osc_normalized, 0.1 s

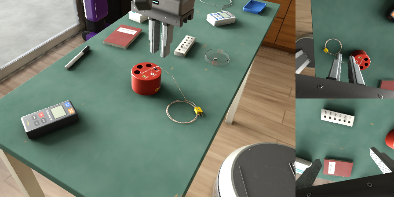R 575 -206 168, 0 0 -100, 0 100 0, 110. L 589 119 199, -1 1 -100, 81 -59 -1, 16. Camera 610 595 493, 0 -74 -68, -100 -2 2

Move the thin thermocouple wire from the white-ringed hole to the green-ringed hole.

[0.000, 0.000, 0.000, 0.000, 0.000, 0.000, -1.00, 0.010, -0.080, -0.054, 0.002, -0.002, -0.286, 0.71]
